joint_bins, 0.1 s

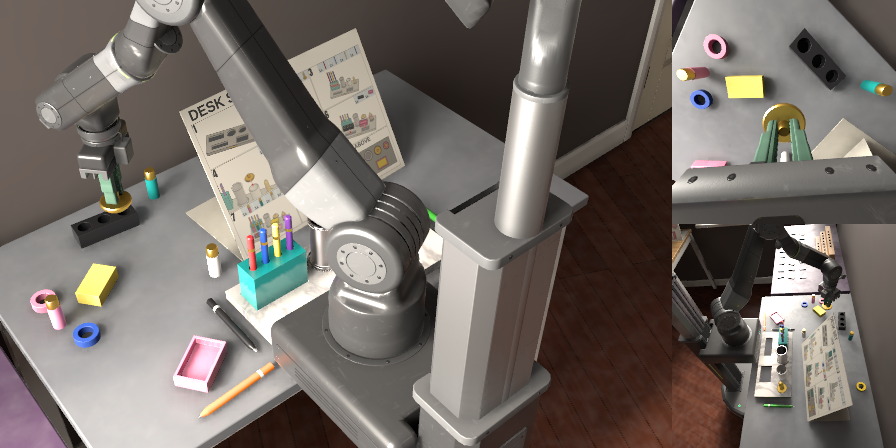R joints -27 44 83 1 51 -17, 555 180 965, 1 1 -100, 68 -73 -1, 14. Torso joints 528. Base. Camera -598 584 1926, 59 -45 -67, -62 -78 -2

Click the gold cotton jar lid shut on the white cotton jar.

133 118 140 128 126 123 0 128 128 128 128
